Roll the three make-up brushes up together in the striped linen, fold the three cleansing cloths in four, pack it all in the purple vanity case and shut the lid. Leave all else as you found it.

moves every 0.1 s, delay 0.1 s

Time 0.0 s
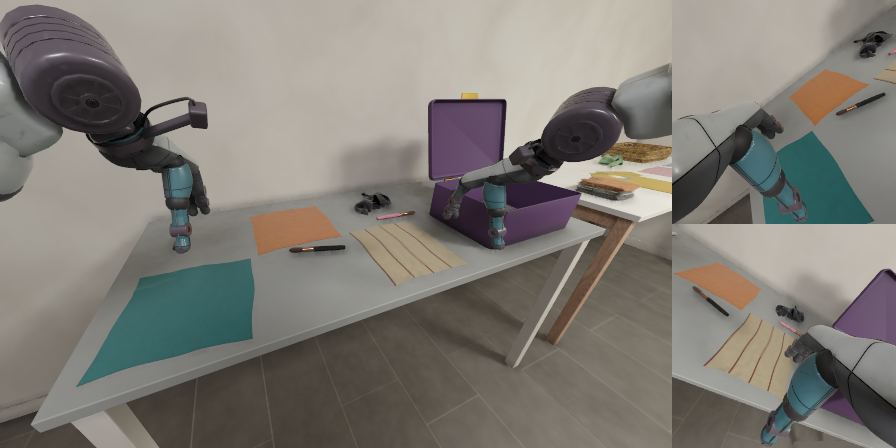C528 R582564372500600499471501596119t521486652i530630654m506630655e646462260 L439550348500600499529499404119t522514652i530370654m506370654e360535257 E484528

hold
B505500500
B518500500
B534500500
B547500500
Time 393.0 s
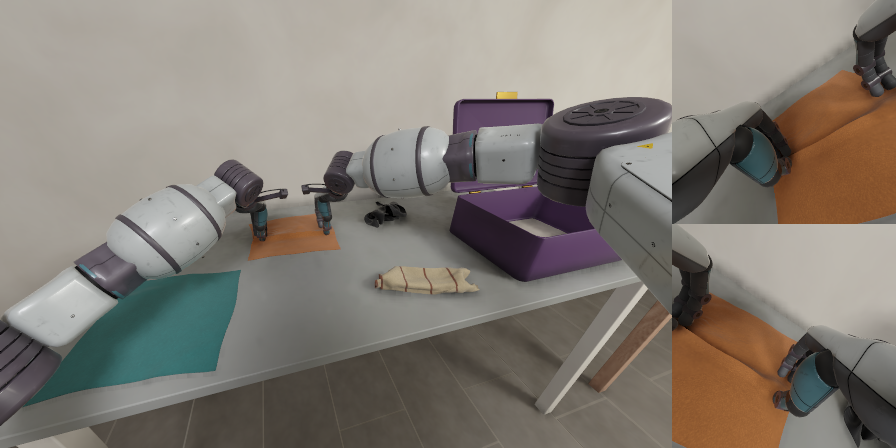C528 R495596432499600504471496596024t521534653i530578654m506578654e593516337 L445597416499600504529505404000t523447649i530430652m506426652e398571290 E484528

Rt500504500i500496500m500497500 L501505501501500500500t501491497i500507498
R501505501501500500500t500504500m500497500 Lt501490497i500508498m500504500
Rt500504500i500497500m500496500 Lt501489496i500509497m500504499
R500505502501500500500t500504500i500497500 L500505501500500500500t501488496i499510497m500504499
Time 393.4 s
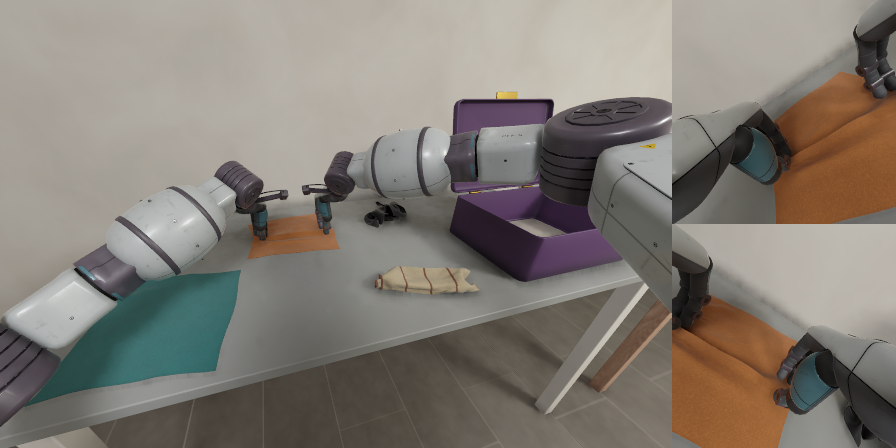C528 R495596431499600505471495596016t521538653i530574654m506574654e594516337 L445597416499600506529506404000t523446649i530432652m506431652e398572290 E484528

Rt500505500i500496500m500496500 Lm500504499
R500505502501500500500i500495500m500495500 Lt501487495i499511496
Rt500505500i500495500m500495500 Lt502486495m500504499
Rt500504500i500495500m500495500 Li500512496
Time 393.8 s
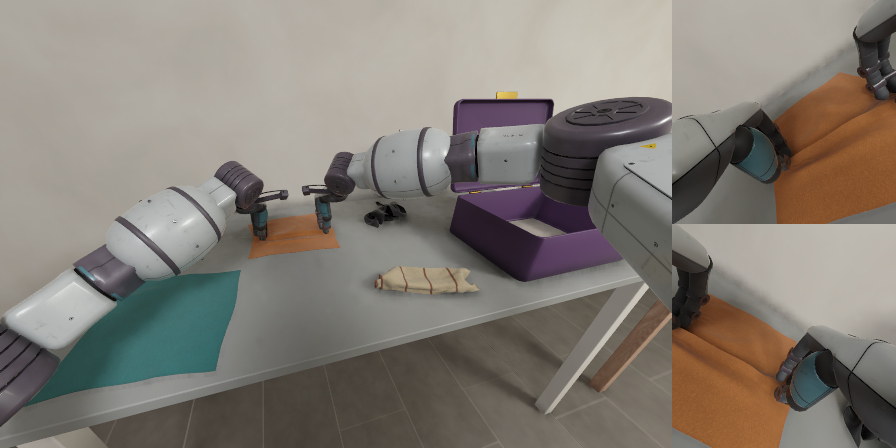C528 R495596431498600505471494596006t521542653i530569655m506569655e594516337 L445597416499600506529506404000t522446650i529432652m506432652e398572290 E484528

Rt500505500i500495500m500495500
Rt500505500i500495500m500495500 Lt502485494m500505498
Rt500505500i500495499m500495500 Li500513495
Rt500505500
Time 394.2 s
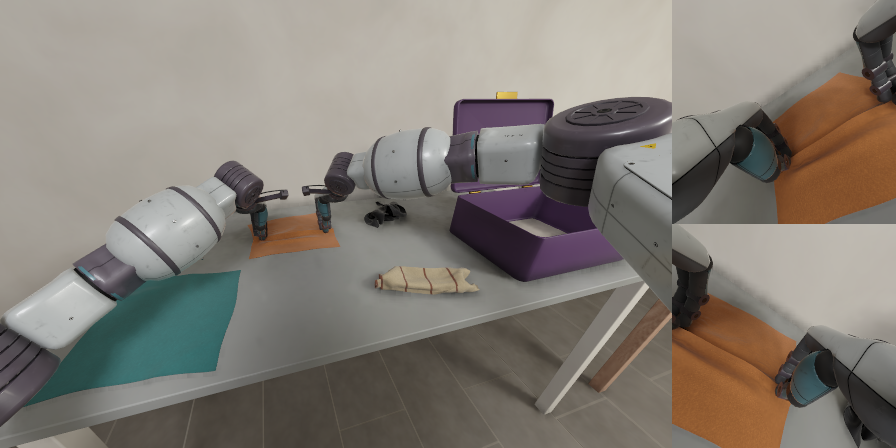C528 R495596432498600506471494596000t521547653i530564655m506563655e594516337 L445597416499600506529506404000t522445650i529432653m506433652e398572290 E484528

Lm501505498
Rt501511496i500492497m501496497
Rt502520492i499486494m501493496 Lt502484493
Rt503527489i498481492m501491495
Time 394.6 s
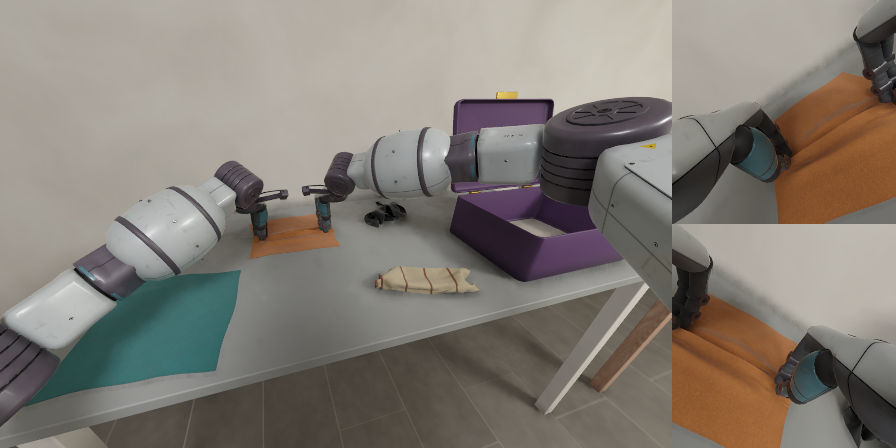C528 R495596432498600506471494596000t521549653i530561654m506560654e594516337 L445597416499600506529506404000t522446650i530433653m506434653e398572290 E484528

R500505501i498482492
L500505501
hold
hold
Rt504523491i498489496m500496498 L500505501500500501500t502486494i499512495m500504498
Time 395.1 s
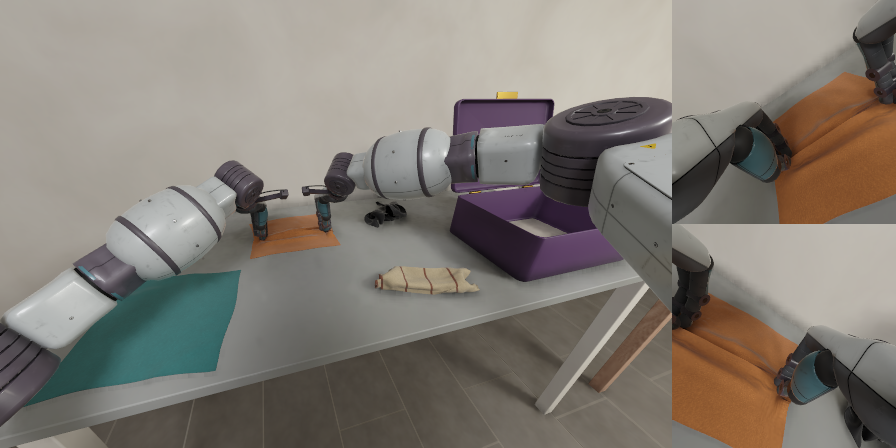C528 R495596431498600506471494596000t520550653i531559653m506557653e594516337 L445597416499600506529506404000t522446650i530433653m506434653e398572290 E484528

Rt503512495i499497498m500504499 L500505501499500501500t501495498i500505498m500499500
Rt502504499i500503500m500506501 Lt499507502i500497501m500495502
R501505502499500500500t502495501i499501498m500512502 Lt499515503i500491502m500490502
Rt501497501i500505500m500507502 L499505501499500500500t499513503i500493502m499493502
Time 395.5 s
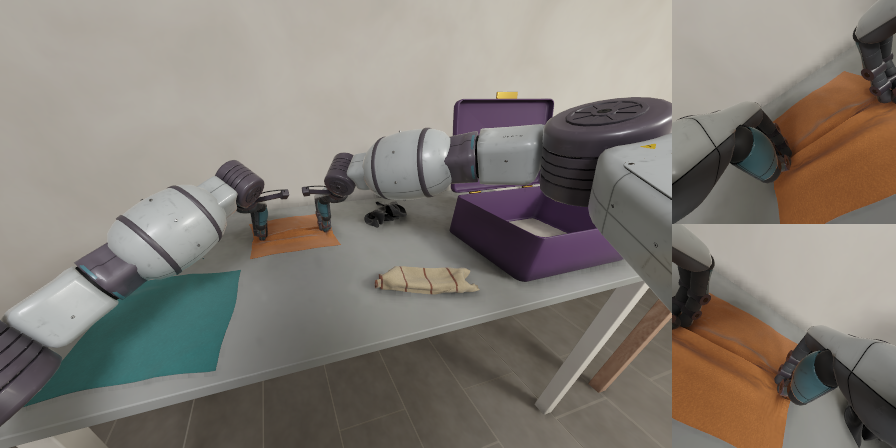C528 R495596431498600506471494596000t520552652i531564655m506562653e594516337 L445597416498600506529506404000t522447651i530431653m506431653e398571290 E484528

R500504501499500500500t501492501i500508500m500509501 Lt499517503i500491501m499491501
Rt502493501i500505501m500503500 L500506500t499514503m499495501
R500504501499500500500t502489501i500506500m500506500 L501505500498500500500t499518502i500492500m500492500
Rt501490502i500502500m500502500 Lt499516503i500498500m500498500
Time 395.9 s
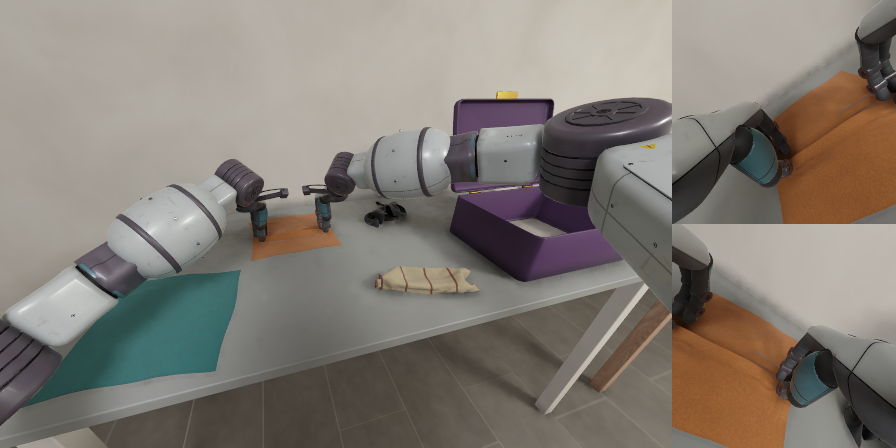C528 R495596431498600505471495596002t521548652i530571655m506571654e594516337 L445597417498600505529505404013t522455652i530422655m505422655e398571290 E484528

Rt501487502i500505500m500505500 Lt499519502i500498500m501496500
R499505501499500499500i500503500m500502500 L500505500t499516502m500499500
Rt500486501i500506500m500505500 L500505500499500500500t499519501i500496500m500496500
Rt500490501i500503500m500502500 Lt499514501i500497500m500498500
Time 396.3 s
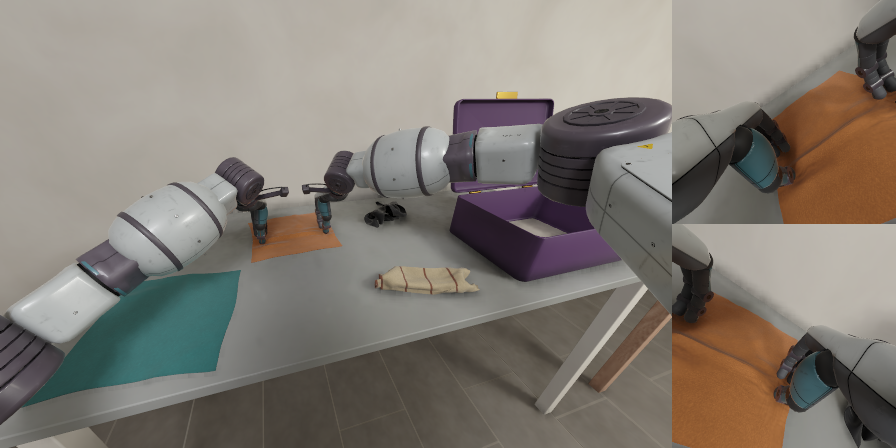C528 R495596432499600503471496596015t522540653i530575654m506576654e593516337 L445596417498600504529504404030t521469653i530419655m506418655e399570291 E484528

R501505500499500500500t500488500i500505500m500505500 L500505500499501500500t500514500i500495500m500495500
R501505500t500490501m500503500 Lt500510501m500497500
Rt500488500i500506500m500506500 L500504500499500500500t500511500i500494500m500494500
Rt500491501i500504500m500504500 Lt500508500i500496500m500496500
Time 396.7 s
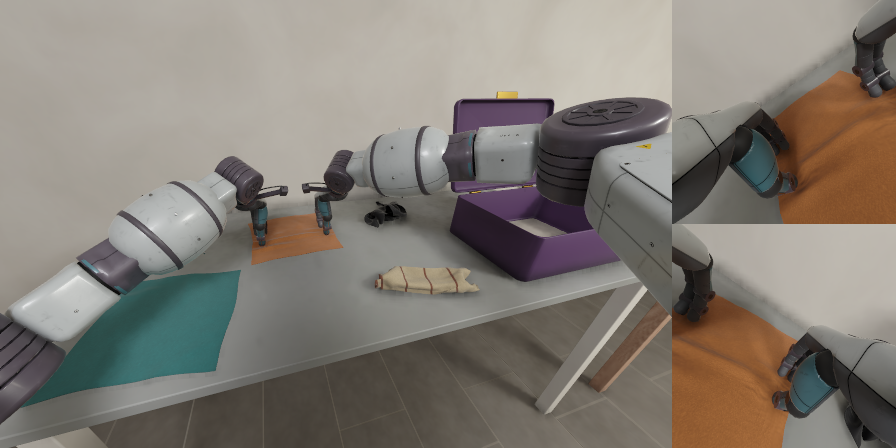C528 R495596432499600502471497596028t522532653i530580654m506580654e593516337 L445596416499600502528502404045t521478653i530414655m506413655e399570291 E484528

Rt500489500i500506500m500506500 Lt500509500i500494500m500494500
R500505500t500487500i500507500m500507500 Lt500507500i500495500m500495500
Rt500484500i500510500m500510500 Lt500505500
Rt500487500 Lt501502500
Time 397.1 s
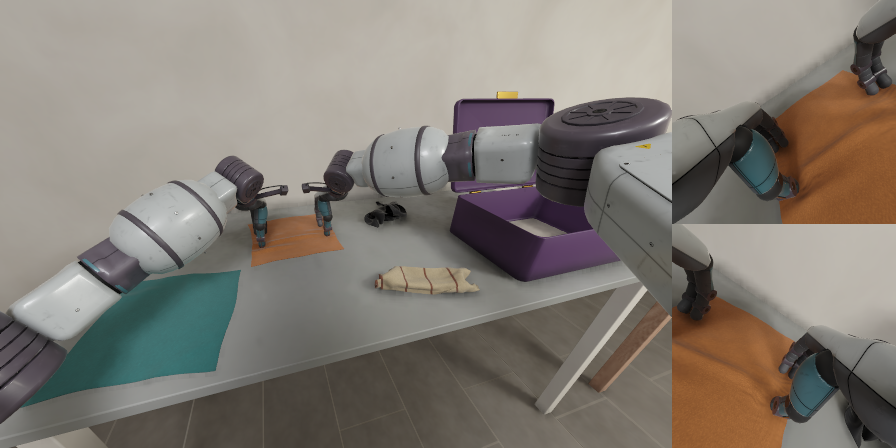C528 R495596432499600502471498596046t522522653i530588654m506588654e593516337 L445597416499600501529502404058t521485653i530407655m506406655e399570291 E484528

Lt501500500
R500505500500500500500t499494500i500503500m500503500 Lt501502500i500497500m500498500
Ri500503500m500503500 Lt501501500
Rt500494500i499505500m500505500 Lt501503500i500496500m500496500
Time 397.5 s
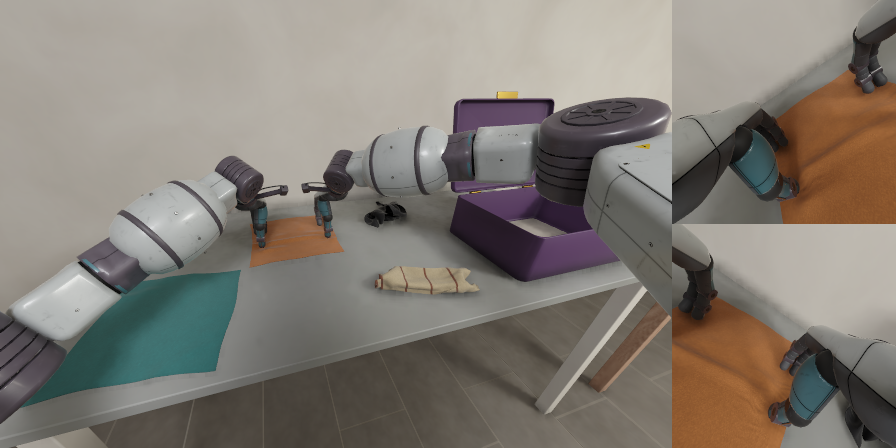C528 R495596432499600502471498596061t521513653i530595654m506595654e592516337 L445597416499600501529502404060t521485653i530404655m506405655e399570291 E484528

R501504501t500496500 Li500497500
Ri500502500m500502500 Lt501502500
Rt500499501 Lm500499500
R501505500t500504501i500498500m500499500 Lt501501500
Rt500510501i500495500m500497500 Lt501500500
